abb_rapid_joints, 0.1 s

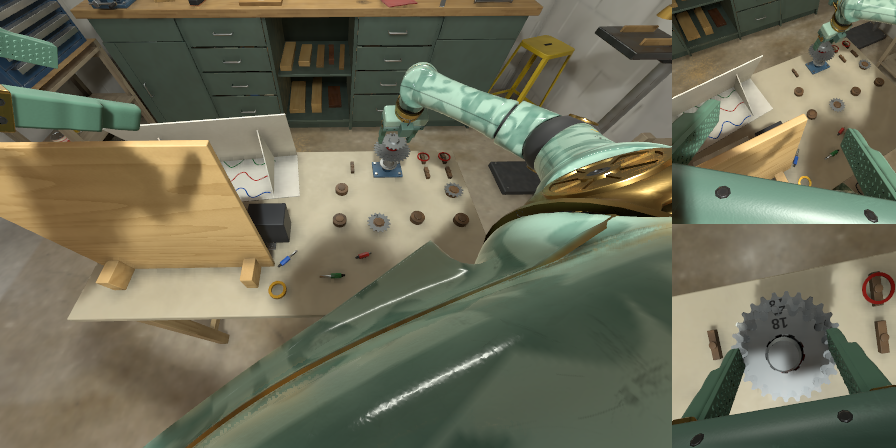R joints 34 63 -34 83 79 -86 -113, 489 -536 134, 29 -17 -94, -53 -85 0, 75. L joints 94 40 -58 124 -114 80 -10, 401 21 506, 35 -71 -61, -93 -33 -15, 110. Torso joints 438. Base. Camera 92 -40 621, 43 -30 -85, -57 -82 0
T_ROB_R: MoveAbsJ [33.9,62.8,-33.8,82.6,79.0,-85.6,-113.2], vmax, fine, tool0;
T_ROB_R: g_MoveTo 74.9;
T_ROB_L: MoveAbsJ [94.0,40.0,-58.3,123.8,-113.8,79.8,-9.8], vmax, fine, tool0;
T_ROB_L: g_MoveTo 110.0;
Set_torso [438.2];
Set_base [0.0,0.0,0.0];

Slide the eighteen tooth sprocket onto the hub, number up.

T_ROB_R: MoveAbsJ [33.4,62.6,-33.9,82.3,78.4,-84.8,-113.4], vmax, fine, tool0;
T_ROB_R: g_MoveTo 63.6;
Set_base [0.0,-0.1,0.0];
